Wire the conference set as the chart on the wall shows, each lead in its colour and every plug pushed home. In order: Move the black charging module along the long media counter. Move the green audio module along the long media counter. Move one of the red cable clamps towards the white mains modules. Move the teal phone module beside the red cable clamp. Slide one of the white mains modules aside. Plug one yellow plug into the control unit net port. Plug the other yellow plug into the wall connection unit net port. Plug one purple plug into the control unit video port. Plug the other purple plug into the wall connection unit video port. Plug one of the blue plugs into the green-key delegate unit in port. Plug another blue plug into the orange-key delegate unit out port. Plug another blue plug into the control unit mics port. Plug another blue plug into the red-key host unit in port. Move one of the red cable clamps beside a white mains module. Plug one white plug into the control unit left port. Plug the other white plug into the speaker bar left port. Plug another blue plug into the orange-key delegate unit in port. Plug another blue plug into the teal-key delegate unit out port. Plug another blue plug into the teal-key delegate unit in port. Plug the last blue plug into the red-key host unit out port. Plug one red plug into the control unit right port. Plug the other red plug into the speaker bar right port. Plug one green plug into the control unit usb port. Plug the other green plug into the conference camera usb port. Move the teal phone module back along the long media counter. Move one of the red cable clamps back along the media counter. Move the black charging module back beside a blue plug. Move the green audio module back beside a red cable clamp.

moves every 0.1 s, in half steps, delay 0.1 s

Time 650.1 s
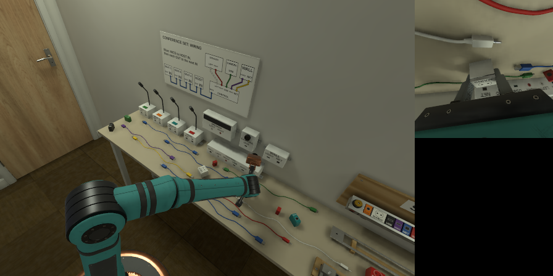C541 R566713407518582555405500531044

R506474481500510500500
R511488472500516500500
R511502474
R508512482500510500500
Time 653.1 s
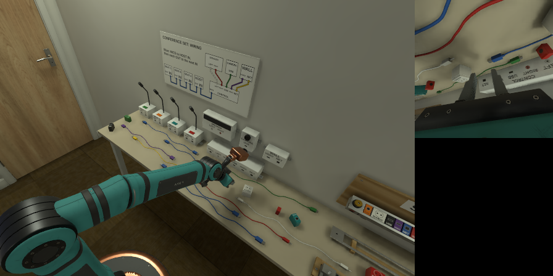C541 R543703410552578534445500583032

R426498528504554493500
R424498528504554493500
R422496527502554492500
R422496527502554492500
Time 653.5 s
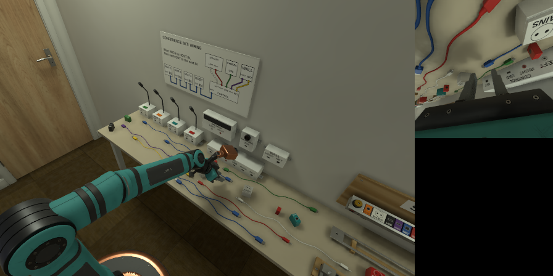C541 R531703415562576520470500595032

R420498527502556492500
R418498526500556494500
R418500526500556494500
R415500527499556496500
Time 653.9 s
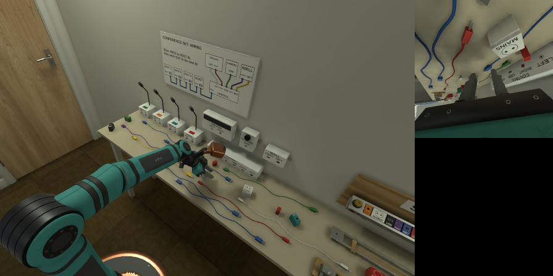C541 R519703419568573502498500600032

R415500527499556496500
R415502527497556495500
R414500527497556495500
R414502525497556495500
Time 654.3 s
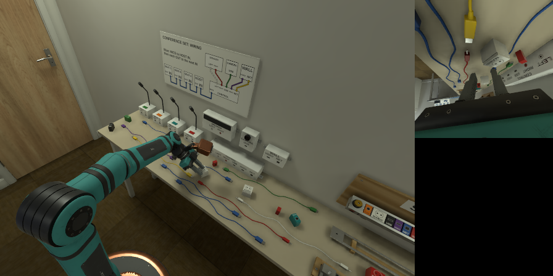C541 R507703423568571482527499596032

R417502524497554497500
R422504521497548497500
R435510519496540499500
R454512512498530499500
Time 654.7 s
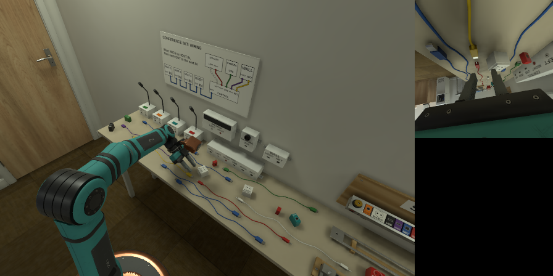C541 R493703427562568462553499585032

R470516507497520501500
R485512501
R492510499
hold
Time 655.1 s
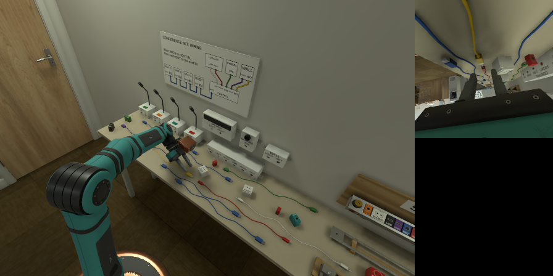C541 R489706429559568456560500580032

R499502497500502500500
hold
R499498497
hold
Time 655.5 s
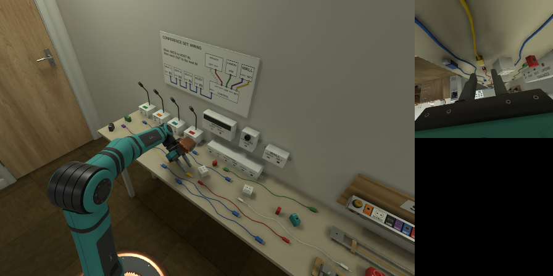C541 R489706429558568455561500579032

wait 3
R501498496
hold
hold
R505508491
R509518486
